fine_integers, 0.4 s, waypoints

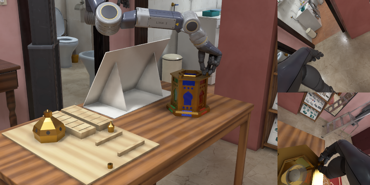R 598 -276 176, 0 -1 -100, 87 49 -1, 6, tips 14 35 125, 24 56 126, 6 57 125, -10 41 59, -21 40 53. L 244 548 355, 0 0 -100, -50 -86 0, 96, tips 15 12 123, 21 -106 124, 4 -106 125, -13 -107 122, -28 -104 102. Base. Camera 283 -1621 553, 3 94 -33, 100 -3 1
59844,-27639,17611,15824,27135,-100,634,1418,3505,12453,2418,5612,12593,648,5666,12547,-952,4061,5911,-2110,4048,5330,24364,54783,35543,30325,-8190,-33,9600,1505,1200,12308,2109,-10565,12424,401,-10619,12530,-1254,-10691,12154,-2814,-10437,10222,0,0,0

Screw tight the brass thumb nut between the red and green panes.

59843,-27431,17640,24066,20185,-165,0,1708,4693,12034,2234,4929,12368,616,5041,12272,-1050,4238,5649,-2081,4060,5201,24355,54823,35489,30310,-8189,-35,9600,1505,1198,12309,2109,-10565,12424,401,-10619,12530,-1254,-10691,12154,-2814,-10437,10222,-5,2,0
